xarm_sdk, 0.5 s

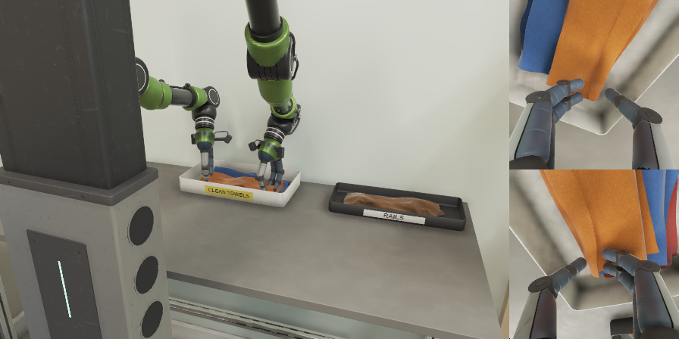R 524 -100 35, -9 2 -100, 96 -26 -9, 23, tips 0 -20 145, 12 20 146, -12 20 146. L 516 108 51, 1 0 -100, -91 -41 0, 30, tips 0 24 146, 12 -23 147, -12 -23 147. Base. Camera -596 -514 566, 86 35 -37, 38 -93 0
right.set_servo_cartesian([524.5, -99.5, 34.8, -174.9, 0.0, 74.9])
right.set_gripper_position(152)
right.move_thumb(0.0, -19.8, 144.9)
right.move_index(11.5, 19.7, 146.2)
right.move_middle(-11.5, 20.1, 145.9)
left.set_servo_cartesian([516.3, 108.5, 51.4, -179.8, -0.3, -65.5])
left.set_gripper_position(199)
left.move_thumb(0.0, 23.8, 145.8)
left.move_index(11.5, -22.7, 146.7)
left.move_middle(-11.5, -23.1, 147.1)
base.move(0.0, 0.0, 0.0)

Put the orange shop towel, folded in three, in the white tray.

right.set_servo_cartesian([517.9, -98.2, 35.0, -174.6, -0.1, 74.9])
right.set_gripper_position(72)
right.move_thumb(0.0, -14.1, 145.6)
right.move_index(11.5, 13.0, 146.9)
right.move_middle(-11.5, 12.9, 146.6)
left.set_servo_cartesian([516.2, 108.4, 51.6, -179.8, -0.3, -65.5])
left.set_gripper_position(200)
left.move_thumb(0.0, 24.1, 145.8)
left.move_index(11.5, -22.5, 147.0)
left.move_middle(-11.5, -22.9, 147.2)
base.move(-0.1, 0.0, 0.0)
